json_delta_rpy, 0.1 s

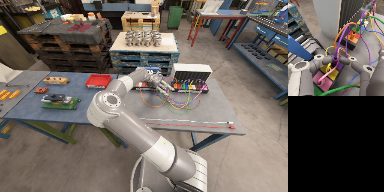R 671 94 66, 45 -61 -65, -80 -60 0, 17, tips 0 -22 158, 30 124 157, 0 19 160, -30 123 159. Base. Camera 16 167 676, 63 9 -77, 14 -99 0

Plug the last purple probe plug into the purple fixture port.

{"arm": {"position": {"x": 0.1, "y": -1.0, "z": 0.0}, "grip": 0.05}}
